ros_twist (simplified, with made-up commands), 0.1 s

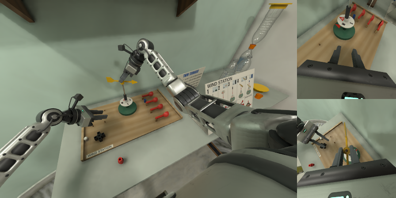R 606 -110 255, 28 58 -77, 90 -44 0, 21. L 524 42 121, 29 -71 -64, -93 -38 0, 35. Base. Head -26 43. Camera 114 -36 547, 66 -32 -68, -43 -90 0

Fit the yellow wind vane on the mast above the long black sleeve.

right_twist: {linear: {x: 0.000, y: 0.000, z: 0.000}, angular: {x: 0.00, y: 0.00, z: 0.00}}
right_gripper: {position: 0.000}
left_twist: {linear: {x: 0.000, y: 0.000, z: 0.000}, angular: {x: 0.00, y: 0.00, z: 0.00}}
left_gripper: {position: 0.035}
cmd_vel: {linear: {x: 0.000, y: 0.000}, angular: {z: 0.00}}
head: {pan: 0.00, tilt: 0.00}
